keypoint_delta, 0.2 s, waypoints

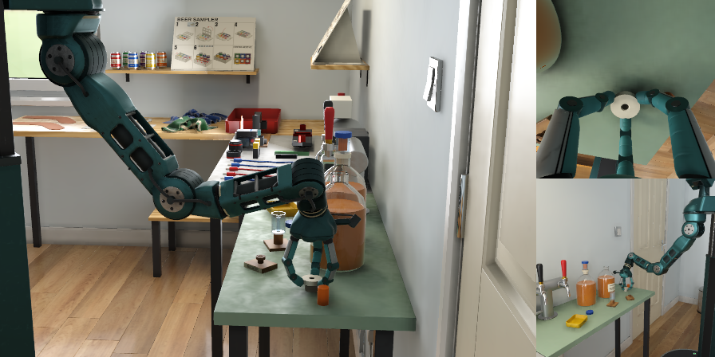R 96 547 1382, 0 100 0, -26 0 -96, 35, tips 0 -26 152, 22 13 151, -22 13 151. Base. Camera 573, 0 23 97, 100 -1 0

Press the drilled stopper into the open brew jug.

R501486501495500485503500515t500534479i459477467m541476467 B500500500
